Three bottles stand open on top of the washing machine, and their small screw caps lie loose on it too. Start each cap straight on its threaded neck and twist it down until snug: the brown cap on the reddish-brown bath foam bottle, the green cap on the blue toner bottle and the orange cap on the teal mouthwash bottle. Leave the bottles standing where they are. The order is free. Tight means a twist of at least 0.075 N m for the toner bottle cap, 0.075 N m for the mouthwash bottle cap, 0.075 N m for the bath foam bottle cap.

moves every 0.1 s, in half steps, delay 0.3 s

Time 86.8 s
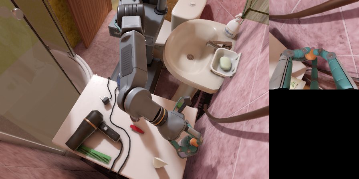C561 R548632273579549464486456411017t500480645i504503646m481513646e496596374

R502528507503560503500t500529482m536475470
R502528507504562504500
R500526506504560504500
R502526504504556504500
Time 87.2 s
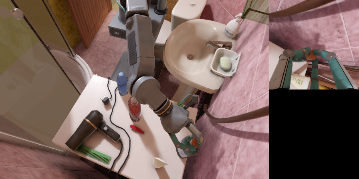C561 R549632273567548443462456418016t500481645i504503646m482514645e499578381

R502526504504548504500
R500526503504540504500
R499528504506532503500
hold
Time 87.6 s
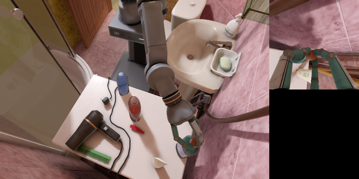C561 R549633273547547425439456434016t500481645i505503646m482514645e506568388

hold
hold
hold
R497526503504502504500
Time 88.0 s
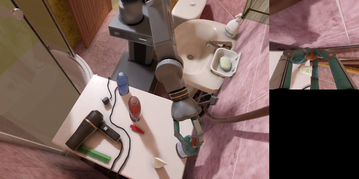C561 R549633273534548419429457444016t500481645i505503646m482514645e511565390

hold
hold
hold
hold
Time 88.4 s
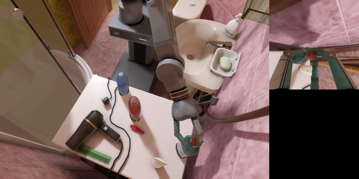C561 R549633273533548419428457445016t500481644i505503646m482514645e511565391

R496518502t500523487i471483473m529480479
R496508502t500508497i489493493m511493495
R496500502t500499500i501500500m499500500
R496494502503500503500t500497500i503502500m497501500
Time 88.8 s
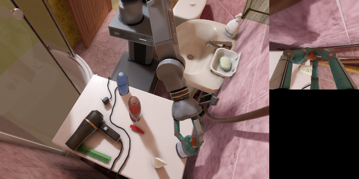C561 R549633273533548419428457445016t500481644i505504646m482515645e512565391

R497492500501492501500t500495500i504502500m496502500
R497494500500480500500t500487501i522512500m490504500
R496496499500466500500t500485501i520511500m491502500
R494502500500452500500t500492501i516509500m496499500
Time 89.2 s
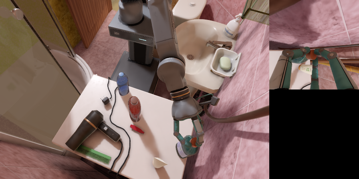C561 R548632273533550420429457445022t500478645i507505646m479516646e511565391

R494504500501442501500t500501500
R493504499501434501500t500504500
R493504499501428501500
R493506499501428501500
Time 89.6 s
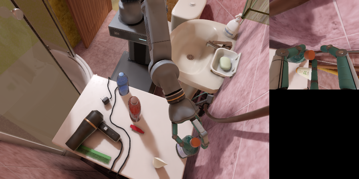C561 R549631273547549426440456433050t500465646i526515646m472517646e508566389

R493506499500434500500
R492506500500444500500
R493506502500462500500
R496504504m500499501
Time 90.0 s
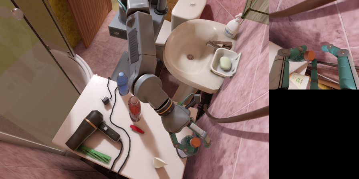C561 R549631273570550449469457415047t500469646i527516646m473516646e500577382

hold
hold
hold
hold
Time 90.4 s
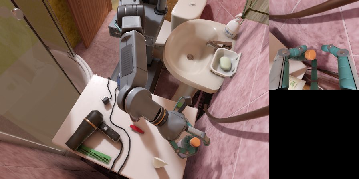C561 R548632273579550464487457411047t500469646i527516646m473516646e496596374

R499502501t500504501i496498501m505497500
R497504500
Rt500504500i496498500m505497499
Rt500506500i495497500m505497500
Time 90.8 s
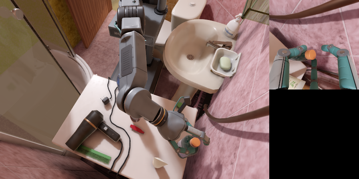C561 R548632273579550465488457411047t500469646i527516646m473515647e496597374

Rt500506500i495497500m505497500
Rt500505500i495497500m501500500
Rt500500499i495497500
Ri495497499m499500499
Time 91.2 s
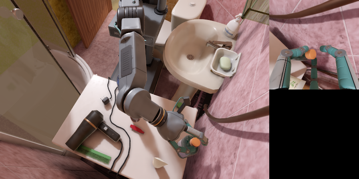C561 R548632273579550465488457411037t500474647i523514647m478513647e496598374

Ri495497499
Ri495497499
Rt500499500i496497500
Ri497498501
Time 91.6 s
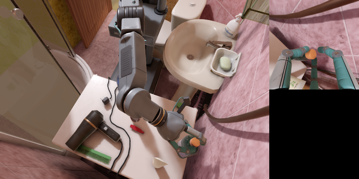C561 R548632273579550465488457411030t500475646i516510647m478513647e496598374

Ri497498501
Ri496497500
Ri495497500
R499504501i495497500
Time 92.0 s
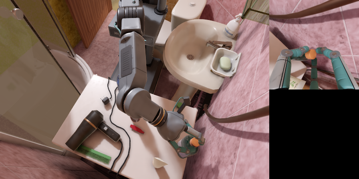C561 R548632273579550465488457411028t500475646i512507647m478513647e496598374

R501506501i495497500
R501510501500502500500t500505498i492496495m508495497
R501518501500512500500t500519492i477487482m524486487
R503524503500524500500t500529484i466481465m536479473
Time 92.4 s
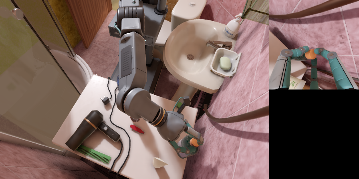C561 R548632273579550465488457411024t500474646i507504647m478513647e496598374

R502524504501540501500t500530482i463479460m537477469
R503524506501550501500i464480461m535477470
R502524507503558503500i464480463
R503524506503560503500t500527484i465480464m534476471
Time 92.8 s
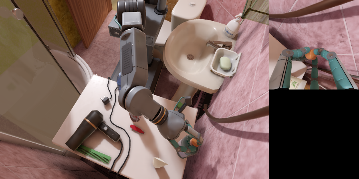C561 R548633273577549459481456412017t500479644i506503646m482513645e496592375

R503522506503562503500
R502522504503560503500
R500522506504556504500
R499522504504548504500
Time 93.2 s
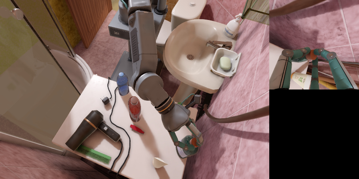C561 R549633273562548438456456422017t500480644i506503645m483513645e501575383

R499522504504540504500t500527484i465480463m535476471
R499522504506532503500
R499524504
hold
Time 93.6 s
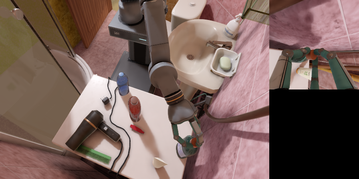C561 R548633273542548423435456437017t500480644i506503645m483514645e508567388

R500522503503506503500
R499522501
hold
hold
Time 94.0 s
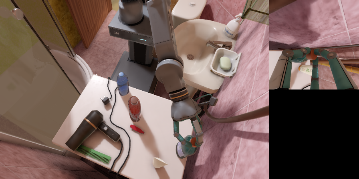C561 R548633273534549419429457444017t500480644i506504646m484514645e511565390

hold
R499514501t500521489i471483474m528480480
R499506501t500507497i489493493m510493495
R499498501t500499500i501500500m499500500
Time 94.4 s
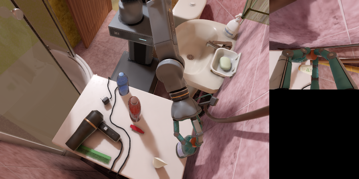C561 R548633273533548419428457445017t500480644i506504646m484514645e511565391

R497490506504500501500t500497500i502501500m498501500
R492476520504500501500t500495500i504502500m496502500
R485462541506502503500t500486502i522512500m489504500
R476454574510506507500m488503500
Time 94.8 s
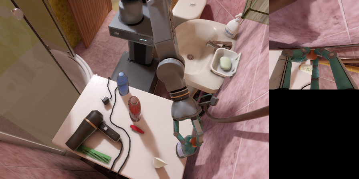C561 R548633273532550419429457445021t500478644i508505646m482516646e511565391

R473456601514510514500t500493501i516509500m493500500
R476470621517514519500t500500501i507504500
R482490626516516524500
R489512625515516525500
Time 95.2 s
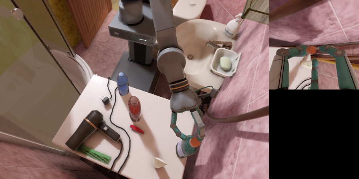C561 R546627280530553421429457444049t500466646i525514646m471519646e510559395

R497528619508516527500
R501540612501512525500
R507548603495508523500
R508554596492504520500
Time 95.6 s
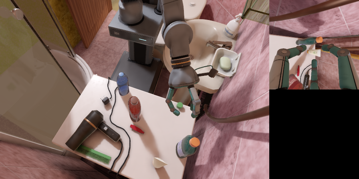C561 R543625299517563424430454446051t500467647i528516646m471517646e511546409

R511560590490500516500
R511564585489496509500
R510570582489492503500
R512578578490488496500
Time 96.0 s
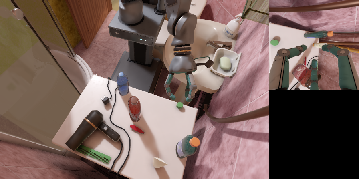C561 R543633315505563422434444450051t500467647i528516646m471517646e515541417

R513584573493484490500
R513594565498482482500
R514604558504482476500
R512608542509484470500
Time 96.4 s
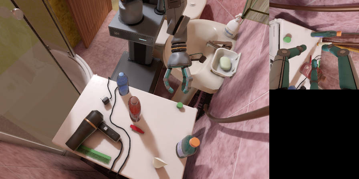C561 R545642326506559419437439451051t500467647i529516646m471517646e520542418

R511608527512486467500
R510594510512490470500
R507576498509494476500
R504548496
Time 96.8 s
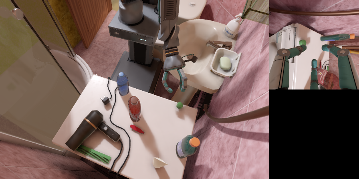C561 R548659336522557421435448445051t500467647i529516646m471517646e522548410

hold
hold
hold
hold
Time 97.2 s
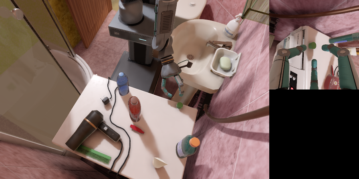C561 R549671336531558424432459440051t500467647i529516646m471517646e523558400

hold
hold
R504504490
R507508479
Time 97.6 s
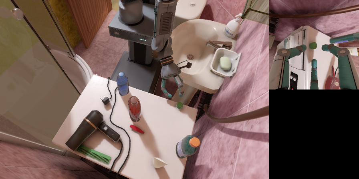C561 R549671336532558425431459440051t500467647i529516646m471517646e523559399

R513516463
R514522453
R516526452
R516528454
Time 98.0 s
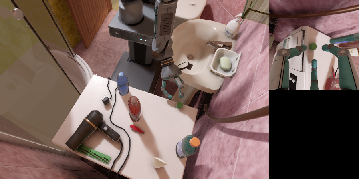C561 R550672334532557425431459440051t500467647i529516646m471517646e523559399

R512526464
R509522473
hold
hold
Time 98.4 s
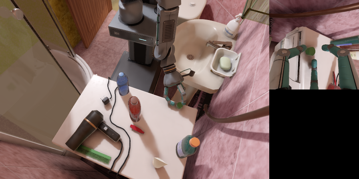C561 R553676327532558425431459440051t500467647i529516646m471517646e524564396

R501504499
hold
R500502500
hold
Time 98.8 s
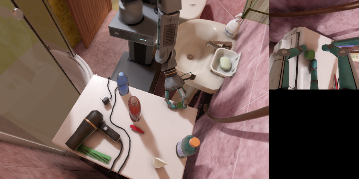C561 R553678324532558425431459440051t500467647i529516646m471517646e524567394

Rt500505500i495498500m504497500
Ri492495500m509494500
Rt500505500i496498500
Rt500505500i496498500m504498500
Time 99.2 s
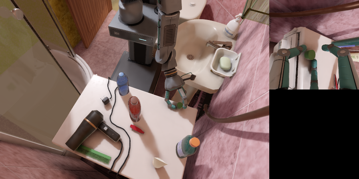C561 R554678324532558425431459440050t500467647i529516646m471517646e524567393

Rt500503499i497498499m503498499
Rt500514494i483490492m515491492
Rt500523489i471483483m528484483
Rt500525487i471483480m529482480
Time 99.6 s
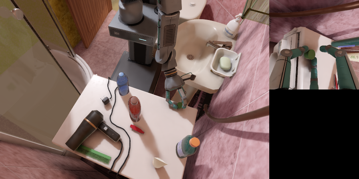C561 R554678324532558425431459440035t500474647i523513646m479512646e524567393

Rt500523489i483490489m522479484
Rt500518492i493497497m517481488
Rt500512496i501501502m510484494
Rt500507497i506504504m504487496
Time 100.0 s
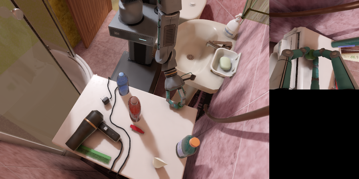C561 R554678324532558425431459440016t500478645i505503638m486514644e524567393

Rt500505498i508505505m501487497
R500500500t500504498i508505504m499490498
R499494501t500503499i506503503m499494499
R494472503499498499500i504502502
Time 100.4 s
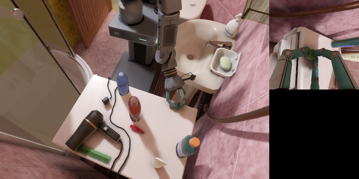C561 R554678324532558425431459440019t500477646i507504641m484513645e524567393

R487448507499494499500t500506498i500499500m505494498
R471428513500484500500t500507498i497498499m507493497
R454420520500472500500i497498498
R444422521500462500500t500507498i497499499m508493497
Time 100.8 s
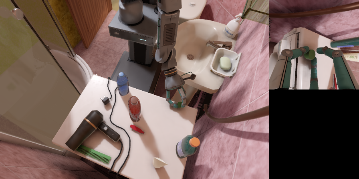C561 R553676324532557425432459440027t500476646i515508644m480511646e524566394

R440430523501456499500i499500500m506493497
R443438523501454499500t500505498i501501501m504493498
R444444521500454500500t500504498i503502501m503494498
R444448521500452500500t500503499i504502502m502496499
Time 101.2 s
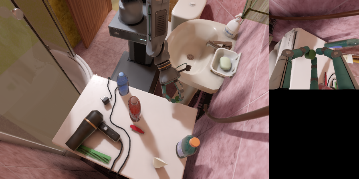C561 R547663327543557430441459430024t500476646i512507643m481512646e514556399

R442450520500452500500t500502499i505503501m501497499
R440448520500448500500i504502501
R437448520501444501500
R431444523501436501500t500505499i498499500m505495498
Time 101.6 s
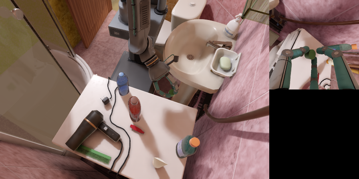C561 R539654331559557443460459418027t500476646i514508644m480512646e500549402

R426442526501432501500t500508498i493496498m509493496
R420442526501428501500t500511496i491495496m512491494
R419444527501426501500t500508496i495497497m509492495
R416446528501426501500t500505498i501500500m504492497
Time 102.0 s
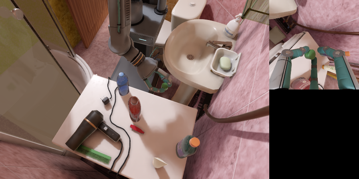C561 R530645334574556463487459410028t500476646i516509645m480512646e489547405

R414448529501426501500t500503499i505503502m501493498
R410452530500426500500t500503499i506503503m500494499
R406456532500426500500t500502499i505503502m500496499
R402462536500426500500m501497500
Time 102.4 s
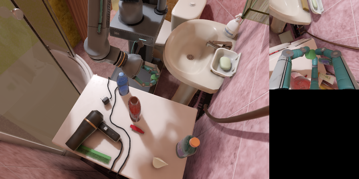C561 R517635339582557494522459412023t500477646i511506642m482513646e479550403

R396470539500426500500t500503499m502496499
R396486542500430500500t500506498i497499499m506494497
R398502544500436500500t500507498i495497498m508493496
R415516540499448499500i495497498m508493496
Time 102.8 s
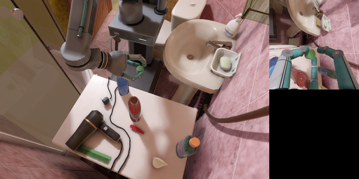C561 R502628345578557526555459427028t500476646i516509645m480512646e473556398

R433522533500460497500m507493497
R460518522t500505499i501501501m504493498
R480512512501486499500t500503499i503502502m502494499
R494506506500494500500i504503502m501495499
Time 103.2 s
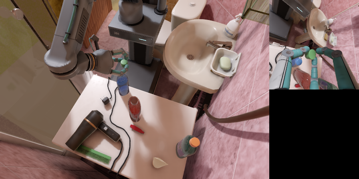C561 R486628353565558549575459448024t500477646i512507643m481512646e468564393

Rt500502499i504502501m501497499
R501502501i504502501
Rt500502499m501498499
hold
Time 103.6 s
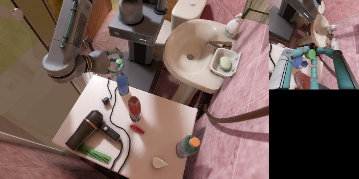C561 R483629355561557555579459455027t500476647i515509645m480512646e467567391

R501500496m502498499
R503502489t500504499i497499499m505496498
R504504479t500506498i495497498m508494497
R505506472i495497498
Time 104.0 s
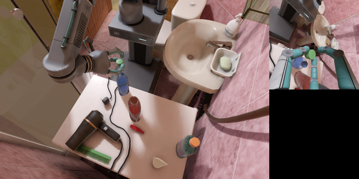C561 R483629355561557555579459455030t500476647i518510645m479512646e467567391

R503510467t500505498i498498499m506494497
R503516467t500504499i501501501m502495499
R504518470t500503499i503502501m501495499
R504520476t500502499m500496499
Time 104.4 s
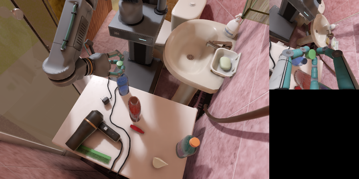C561 R483630351561557555579459455025t500477646i514508644m482512646e467570389

R504518484t500502499i503502501m500497499
R501518490i503501501
R501514496i501501501m502497499
R500514497t500504499i498499499m506495498
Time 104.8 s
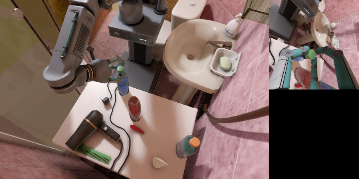C561 R484632347561557555579459455028t500476647i516509645m480512646e467576385

R500516500t500506498i495497498m507494497
R500518500
R500520503t500505498i498499499m504495498
R499520501t500503499i502501501m502495499
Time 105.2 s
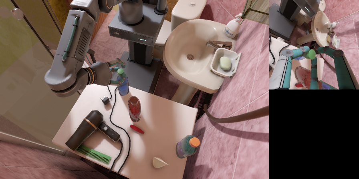C561 R484635346561557555579459455028t500476647i517510645m480512646e467579384

R499516501m501496499
Rt500502499i504502501
Ri503502501m500497499
Rt500501500m500497500
